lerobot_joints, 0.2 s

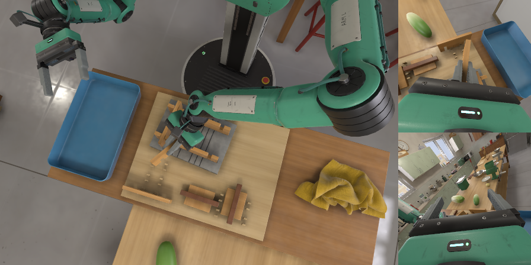R joints 20 24 8 124 -112 62 3, 605 -248 405, 76 65 -7, 58 -72 -38, 110. L joints 112 14 -137 113 29 -44 -66, 618 17 191, 66 -28 -70, -40 -92 0, 11. Torso joints 729. Camera 700 180 1051, -19 -11 -97, -45 90 -2
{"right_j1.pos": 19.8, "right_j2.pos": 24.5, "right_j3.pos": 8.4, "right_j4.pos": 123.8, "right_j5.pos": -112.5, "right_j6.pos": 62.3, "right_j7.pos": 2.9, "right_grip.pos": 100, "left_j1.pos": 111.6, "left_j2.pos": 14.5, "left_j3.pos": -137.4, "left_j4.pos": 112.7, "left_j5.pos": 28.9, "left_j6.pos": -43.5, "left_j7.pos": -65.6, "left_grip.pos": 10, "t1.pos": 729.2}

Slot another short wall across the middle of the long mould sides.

{"right_j1.pos": 19.9, "right_j2.pos": 24.5, "right_j3.pos": 8.4, "right_j4.pos": 123.8, "right_j5.pos": -112.5, "right_j6.pos": 62.4, "right_j7.pos": 3.0, "right_grip.pos": 100, "left_j1.pos": 107.7, "left_j2.pos": 16.6, "left_j3.pos": -130.8, "left_j4.pos": 116.8, "left_j5.pos": 33.8, "left_j6.pos": -58.0, "left_j7.pos": -64.9, "left_grip.pos": 0, "t1.pos": 728.3}
